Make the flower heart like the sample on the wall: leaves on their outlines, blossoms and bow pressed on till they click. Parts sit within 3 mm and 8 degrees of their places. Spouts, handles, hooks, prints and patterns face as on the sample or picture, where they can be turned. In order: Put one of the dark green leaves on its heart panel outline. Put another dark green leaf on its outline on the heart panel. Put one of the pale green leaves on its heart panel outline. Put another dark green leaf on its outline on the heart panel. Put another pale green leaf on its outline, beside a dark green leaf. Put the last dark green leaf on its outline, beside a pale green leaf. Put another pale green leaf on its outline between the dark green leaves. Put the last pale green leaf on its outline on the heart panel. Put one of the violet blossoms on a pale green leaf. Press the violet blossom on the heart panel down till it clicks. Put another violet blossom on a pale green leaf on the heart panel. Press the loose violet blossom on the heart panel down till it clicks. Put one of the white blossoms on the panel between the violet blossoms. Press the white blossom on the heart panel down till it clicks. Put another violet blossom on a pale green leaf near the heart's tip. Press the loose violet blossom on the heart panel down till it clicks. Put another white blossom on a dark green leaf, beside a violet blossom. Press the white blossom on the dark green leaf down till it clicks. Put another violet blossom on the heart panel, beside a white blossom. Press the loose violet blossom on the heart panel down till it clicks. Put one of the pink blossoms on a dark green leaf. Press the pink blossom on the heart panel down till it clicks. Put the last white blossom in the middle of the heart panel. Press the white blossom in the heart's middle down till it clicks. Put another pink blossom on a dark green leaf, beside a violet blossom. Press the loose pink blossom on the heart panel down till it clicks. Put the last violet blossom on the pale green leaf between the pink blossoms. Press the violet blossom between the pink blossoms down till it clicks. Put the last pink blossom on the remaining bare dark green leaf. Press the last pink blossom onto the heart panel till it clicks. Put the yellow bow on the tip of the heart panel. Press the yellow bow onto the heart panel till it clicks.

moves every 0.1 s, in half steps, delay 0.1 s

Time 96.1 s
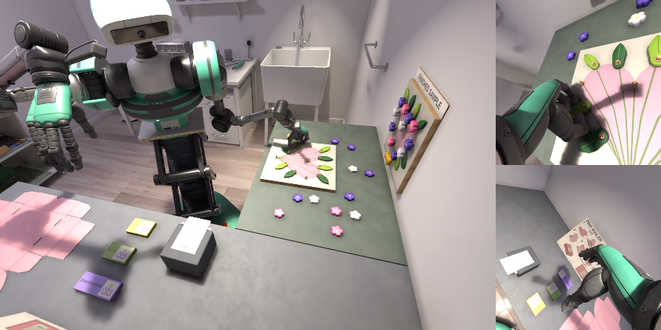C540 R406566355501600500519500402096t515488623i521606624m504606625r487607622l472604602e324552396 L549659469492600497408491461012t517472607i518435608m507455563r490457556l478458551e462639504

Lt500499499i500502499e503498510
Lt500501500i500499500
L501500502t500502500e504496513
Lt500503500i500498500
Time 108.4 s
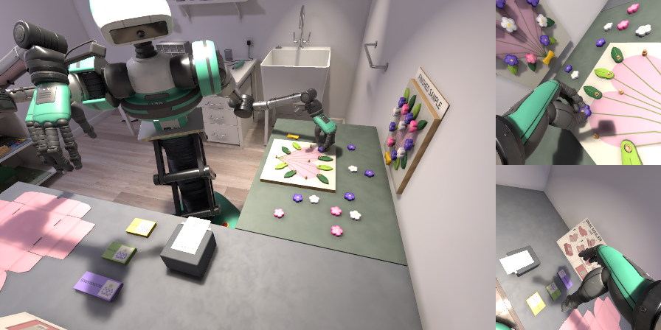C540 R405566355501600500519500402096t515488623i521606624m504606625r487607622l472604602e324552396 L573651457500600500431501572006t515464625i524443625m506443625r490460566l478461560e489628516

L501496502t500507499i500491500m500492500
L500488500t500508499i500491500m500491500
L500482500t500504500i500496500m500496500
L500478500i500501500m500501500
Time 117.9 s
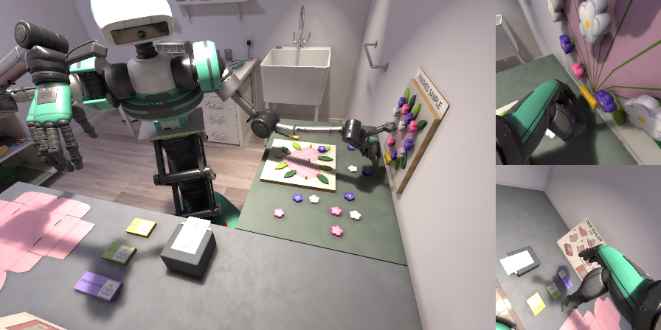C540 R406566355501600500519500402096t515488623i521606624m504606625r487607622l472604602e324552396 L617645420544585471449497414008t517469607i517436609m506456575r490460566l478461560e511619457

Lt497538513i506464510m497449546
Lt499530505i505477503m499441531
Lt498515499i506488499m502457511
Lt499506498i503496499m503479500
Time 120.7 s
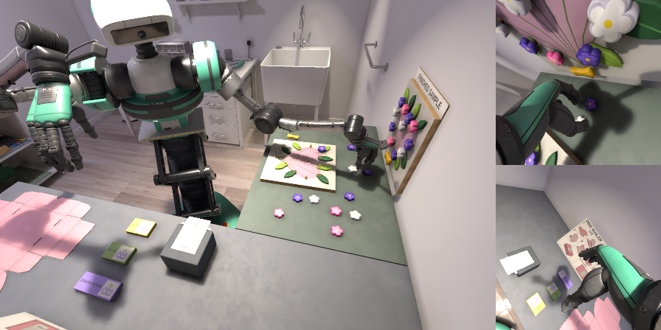C540 R406566355501600500519500402096t515488623i521606624m504606625r487607622l472604602e324552396 L608652424500600498414499449041t515481624i524425626m506425625r490460566l478461560e515617462

L515518493502504499500
L505512496
hold
L500504500
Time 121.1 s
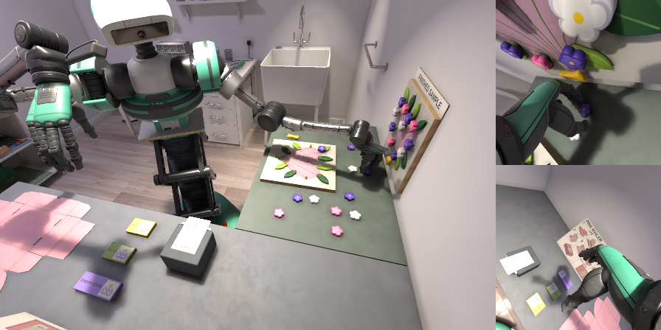C540 R406566355501600500519500402096t515488623i521606624m504606625r487607622l472604602e324552396 L611655423500600500413500452042t515482624i524425626m506425625r490460566l478461560e518613459

hold
L500500500
hold
hold
L504502501
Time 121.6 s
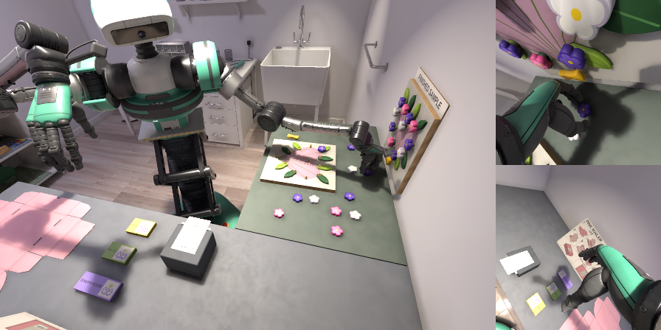C540 R406566355501600500519500402096t515488623i521606624m504606625r487607622l472604602e324552396 L611656423500600500413500452042t515482624i524425626m506425625r490460566l478461560e518613459

L511508503
L509510503
L504510501t500497500i500504500m500502500
L500512500t500495500i500506500m500505500
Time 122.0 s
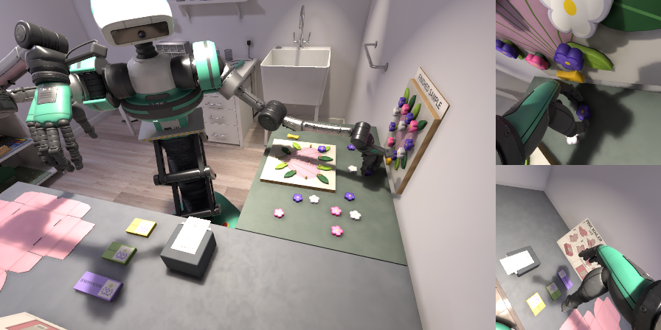C540 R406566355501600500519500402096t515488623i521606624m504606625r487607622l472604602e324552396 L613657423500600500413500451042t515482624i524425626m506425625r490460566l478461560e519612458

L498512501i500506500
L498508501t500495500i500506500m500505500
Lt500496500i500506500m500505500
Lt500501500i500506500m500505500
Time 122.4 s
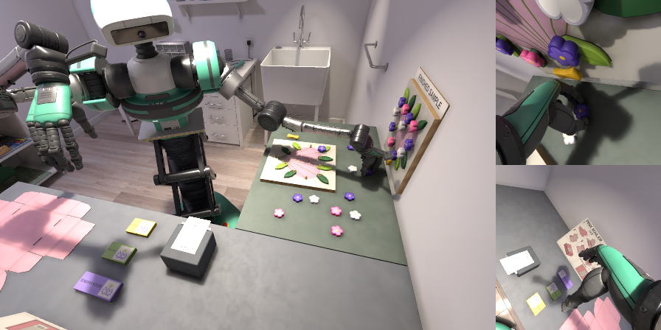C540 R406566355501600500519500402096t515488623i521606624m504606625r487607622l472604602e324552396 L613659423500600500413500451031t515477625i524432626m506430625r490460566l478461560e518612458

Lt500497499i500502499m500501499
L500500500t501490498i499503499m500502499r500499498l501500498
Lt502483496i499504498m500503498r500500497
Li499506498m500505498l501500497
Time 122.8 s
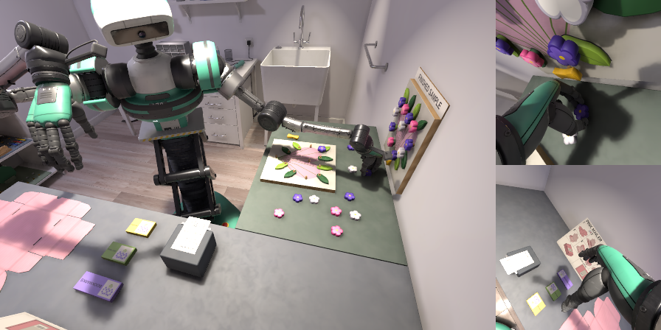C540 R406566355501600500519500402096t515488623i521606624m504606625r487607622l472604602e324552396 L613659423500600500413500451029t515476624i524433626m506432625r490460565l479461559e518612458

Lt501485497i499508498m500506498r500500497
L501498502i499509498m500507498r500500497l501500497
L496490506r500500497
L487480511r500500497l500500498
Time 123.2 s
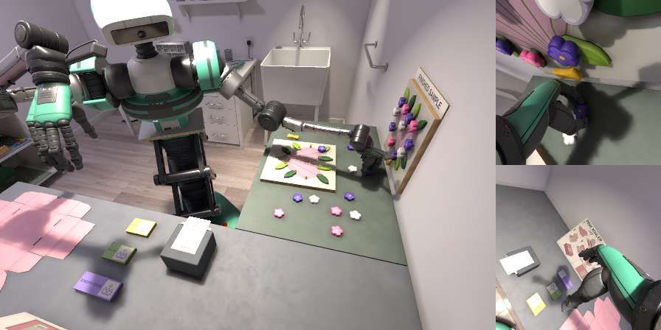C540 R406566355501600500519500402096t515488623i521606624m504606625r487607622l472604602e324552396 L613659423500600500413500451028t515475624i524433626m506432625r490460562l479461556e518612458

L464470526500498500500i499508498r500500497l500500498
L442460542e471552560
L425452555r500499498l500499498
L418448560501498502500
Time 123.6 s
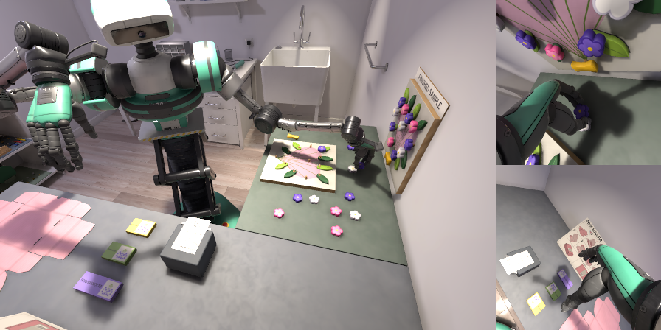C540 R406566355500600500519500402096t515488623i521606624m504606625r487607622l472604602e324552396 L604652429501600499413500451028t515475624i524434626m506432625r491460559l479461553e514619465

L417452562501496502500
L416460560r499499499l500499499
L416476560503498501500
L416492558503498501500
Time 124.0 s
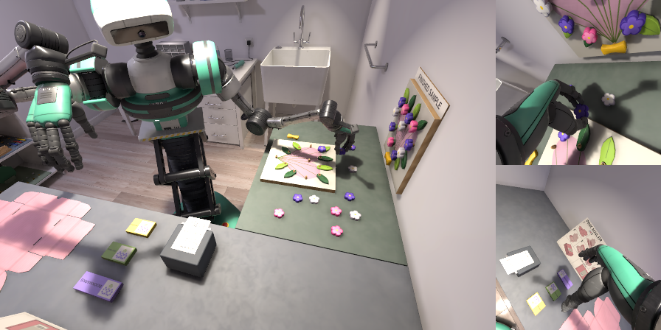C540 R406566355500600500519500402096t515488623i521606624m504606625r487607622l472604602e324552396 L586643441501600499414500450028t515475624i524434626m506432625r490459557l479459552e505629478

L416500560501496502500r500499499l500499499
L416500560
L416500560e438522556
L418502558503498501500r500498499e436516556
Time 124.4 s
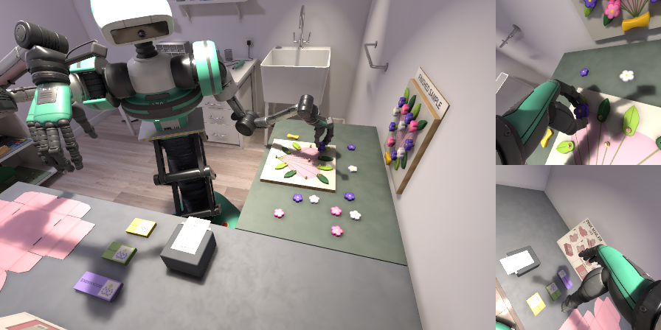C540 R406566355500600500519500402096t515488623i521606624m504606625r487607622l472604602e324552396 L569643453501600499414500448028t515475624i524434626m506432625r490458556l478458551e492636488

L423512554e430512552
L431520547501498502500e430506543
L452526534501498502500
L473524519501498502500
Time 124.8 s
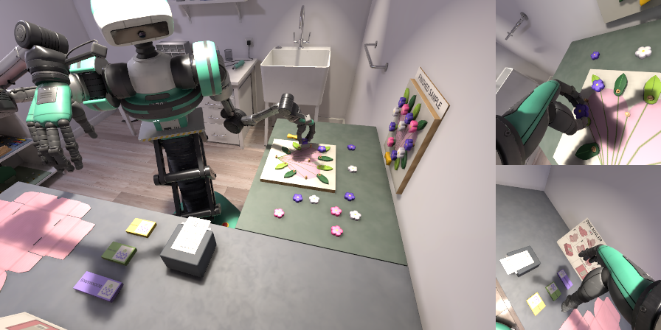C540 R406566355501600500519500402096t515488623i521606624m504606625r487607622l472604602e324552396 L553646463501600499415500447028t515475624i524434626m506432625r490457556l478458551e477639499

L488520508
L496514501
L500508500
hold
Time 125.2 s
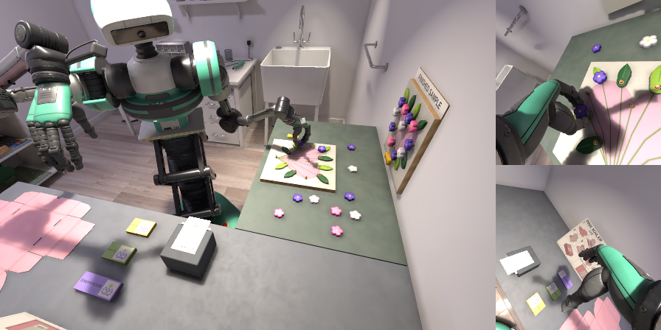C540 R406566355500600500519500402096t515488623i521606624m504606625r487607622l472604602e324552396 L551649464500600500415500447028t515475624i524434626m506432625r490457556l478458551e472639502

hold
L500500500
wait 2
L497500497500494500500
L494502494500488500500
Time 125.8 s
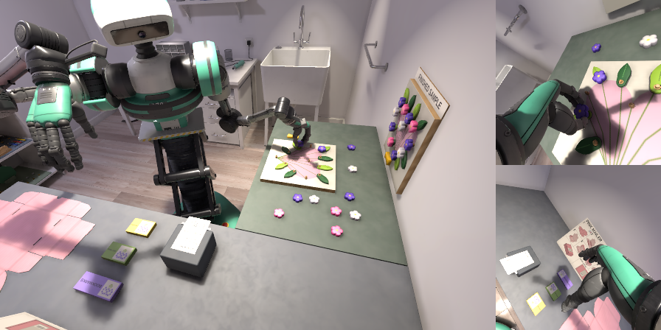C540 R406566355501600500519500402096t515488623i521606624m504606625r487607622l472604602e324552396 L551650465500600500416500446028t515475624i524434626m506432625r490457556l478458551e471639502

L494502496500490500500
L497504499
L500508500
L500510500
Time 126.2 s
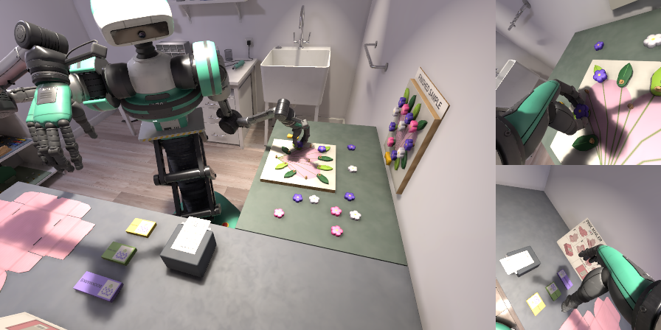C540 R406566355501600500519500402096t515488623i521606624m504606625r487607622l472604602e324552396 L550650464500600500419500442028t515475624i524434626m506432625r490457556l478458551e471639500

L500510500
L500508500t502485496
L500506500
hold
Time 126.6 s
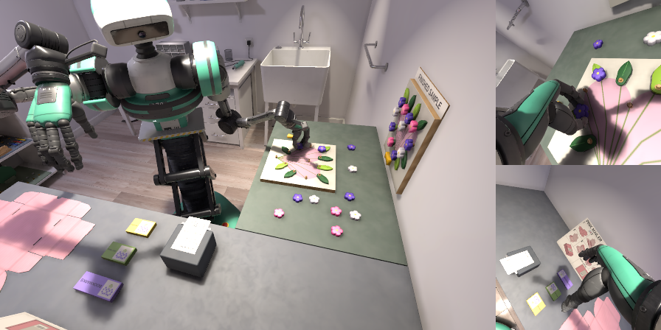C540 R406566355501600500519500402096t515488623i521606624m504606625r487607622l472604602e324552396 L550652464500600500419500442027t515475624i524434626m506432625r490457556l478458551e471640500

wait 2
Lt501493499i499504499m500503499
L500502500t499500500i500501500m500501500
Lt500501500i500499500m500499500
Lt500501500i500498500m500498500
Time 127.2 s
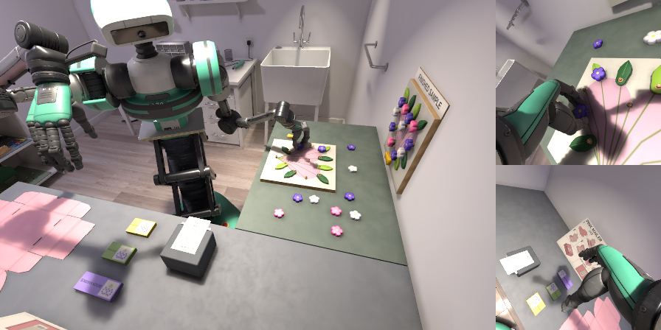C540 R406566355501600500519500402096t515488623i521606624m504606625r487607622l472604602e324552396 L550653464500600500419500442029t515476625i524433626m506431625r490457556l478458551e470640500

Lt500502500i500497500m500497500
L498498501t500502500i500497500m500497500
L498484501t500503500i500497500m500497500
L498470501t500496500i500505500m500503500r500503510l501503509
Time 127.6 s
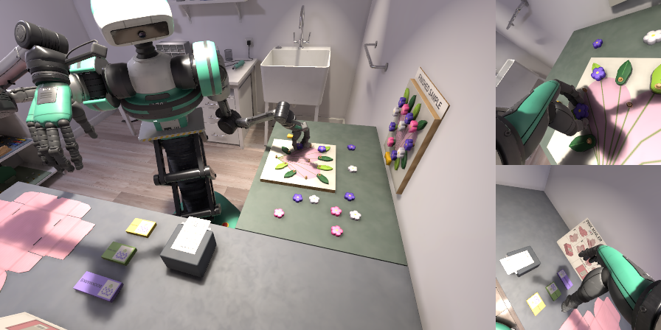C540 R406566355501600500519500402096t515488623i521606624m504606625r487607622l472604602e324552396 L550653464500600500419500442034t515478625i524430626m506429625r490457556l478458551e470640500

L498472501t500489500i500511500m500509500
L500484500t500487500i500513500m500512500r500502509
Lt500489500i500507500m500512500
Lt500496500i500504499m500505500
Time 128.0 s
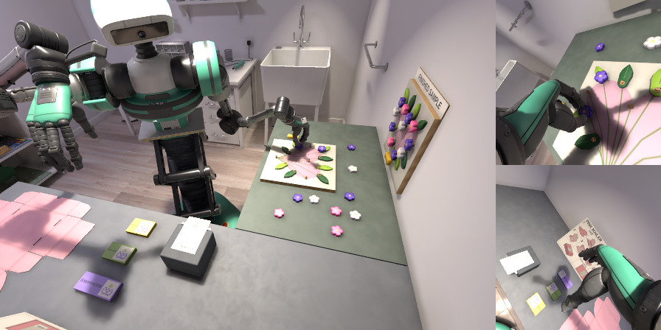C540 R406566355501600500519500402096t515488623i521606624m504606625r487607622l472604602e324552396 L550648464500600500419500442015t515469625i524440626m506437625r490460566l479461559e472640500

Lm500501500
Lt500495498i499504499m500501499r500500499l500500499
L498502501t500498500i499500500m500502500r500501500l500500499
L498504501t500496499i499501500m500502500r500500499
L500504500t501492498i499503499m500504499r500500498l500499498
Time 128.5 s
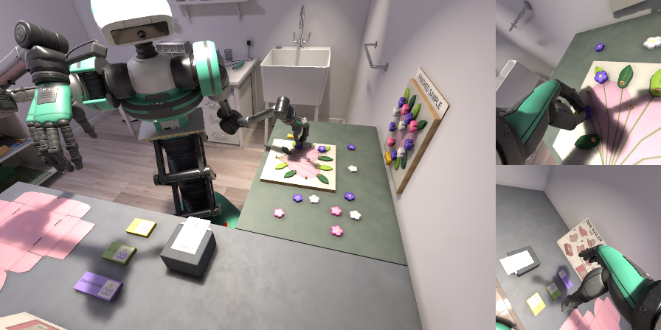C540 R406566355501600500519500402096t515488623i521606624m504606625r487607622l472604602e324552396 L550648464500600500419500442006t515463624i523444625m506441625r490460565l479461559e472640499

L500504500t500501500i501499500m500501500r500500501l500500501
L500510500r500500501
L500518500
L500520500e494498508
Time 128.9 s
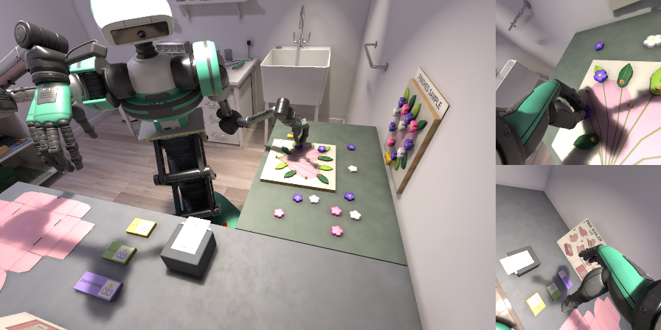C540 R406566355501600500519500402096t515488623i521606624m504606625r487607622l472604602e324552396 L550650464500600500419500442003t515462623i524443625m506444625r490460566l478461559e471640500

L500520500t500501501i500499501m500499501
L500522500
Lt500502501m500498501
hold
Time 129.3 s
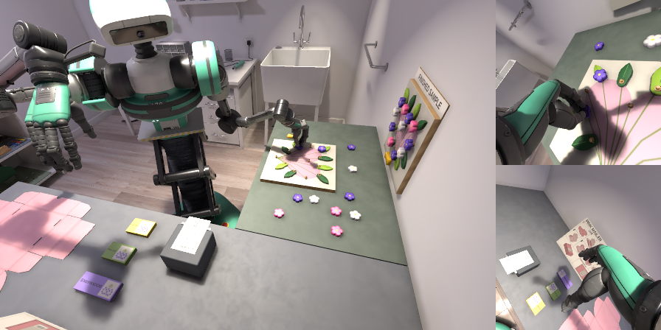C540 R405566355501600500519500402096t515488623i521606624m504606625r487607622l472604602e324552396 L550650464502600499419501442004t515462624i524444625m506444625r490460566l478461560e471639501

hold
L500508500t500505501i500495501m500495501
L500494500t500506501i500494501m500494501
L500486500t500513501i500488501m500488501
L504478499t500514500i500484500m500486500
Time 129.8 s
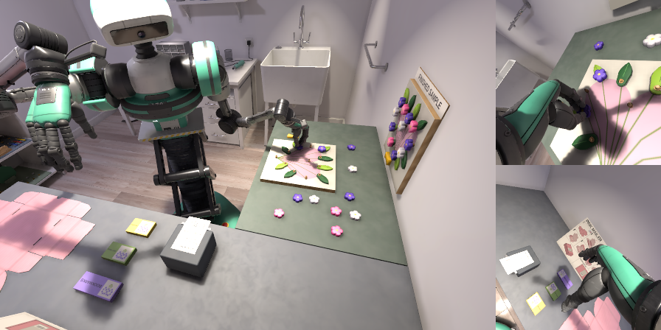C540 R406566355501600500519500402096t515488623i521606624m504606625r487607622l472604602e324552396 L550650464500600500419500442010t515466625i523441626m506440626r490460566l478461560e471640500

L515472489500504500500t500514499i500486499m500487499
L534470476500508500500t500508499i500492499
L558478458500512500500
L577490444500516500500t500501500m500499500
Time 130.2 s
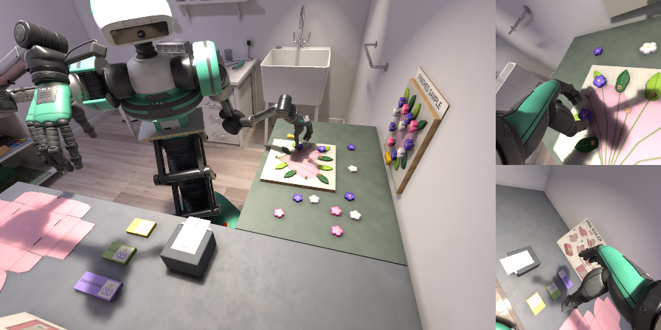C540 R406566355501600500519500402096t515488623i521606624m504606625r487607622l472604602e324552396 L553645462500600500417500444040t515481624i524425625m506425625r490460566l478461560e477639498

L587496437500518500500e574482462
L589498436499518498500e572476462
L589498436499520498500
L587502437497520499500
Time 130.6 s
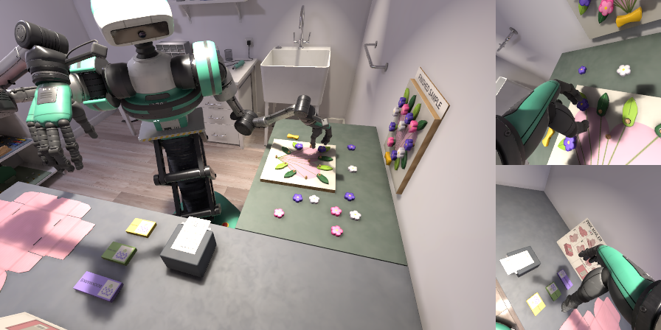C540 R406566355501600500519500402096t515488623i521606624m504606625r487607622l472604602e324552396 L570644450500600500411500454042t515482624i524425625m506424625r490460566l478461560e493636489

L589514436497520499500
L587528437497520499500
L580538441499518498500
L570542448499516498500
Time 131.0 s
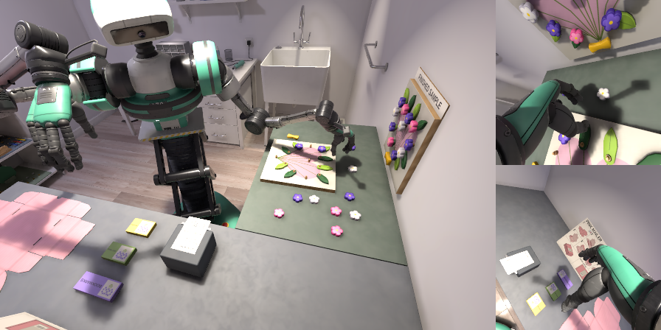C540 R406566355501600500519500402096t515488623i521606624m504606625r487607622l472604602e324552396 L589646437499600500406499467042t515482624i524425625m506424625r490460566l478461560e505629480

L549538463497512499500
L529530478
L512520490
L503512495
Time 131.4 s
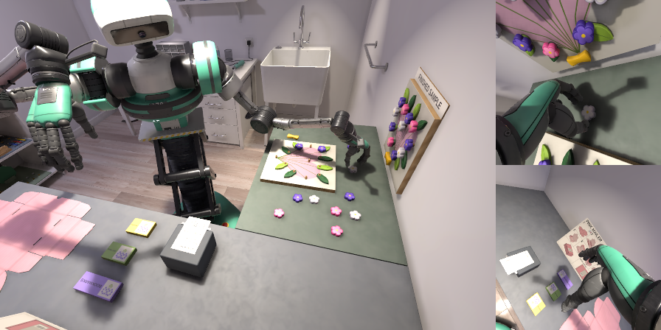C540 R406566355501600500519500402096t515488623i521606624m504606625r487607622l472604602e324552396 L600654429499600500403499475042t515482624i524425625m506424625r490460566l478461560e510625474

L497508499499502498500
hold
hold
hold
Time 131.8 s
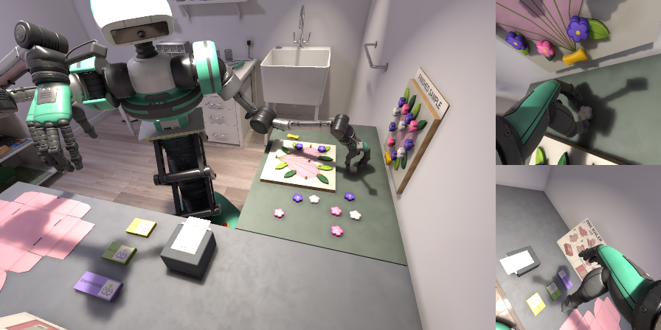C540 R406566355501600500519500402096t515488623i521606624m504606625r487607622l472604602e324552396 L600656429500600500403500476042t515482624i524425625m506424625r490460566l478461560e510625474

L498510501
L494520500t500497500i500502500m500502500
L494524500t500495500i500504500m500505500
L497516499t500495500i500504500
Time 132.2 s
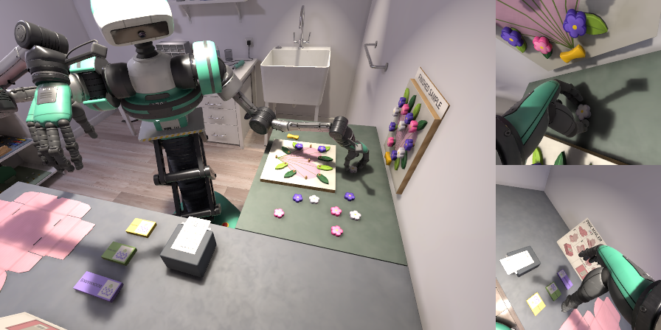C540 R406566355501600500519500402096t515488623i521606624m504606625r487607622l472604602e324552396 L600658428500600500403500476040t515480624i524425625m506425625r490460566l478461560e509626475

L500508500t500496500i500504500m500505500
Lt500496500i500504500m500505500
Li500504500
Lt500501500i500504500m500499500
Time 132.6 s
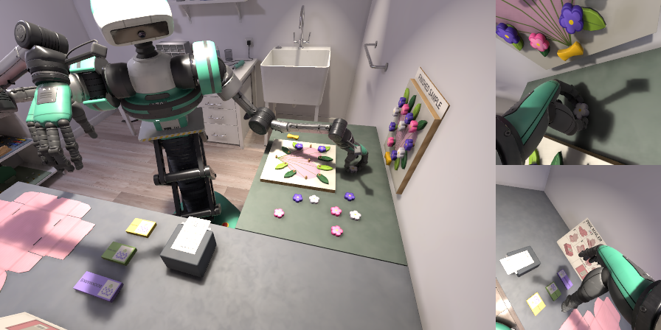C540 R406566355501600500519500402096t515488623i521606624m504606625r487607622l472604602e324552396 L600660428500600500403500476031t515476624i524430625m506430625r490460566l478461560e509626475

Lt500497500i500501500m500501500
Lt501491498i500502499m500503499r500500498l500500498
Lt501485497i499504499m500507498r500500497l501500497
Lt501485497i499506499
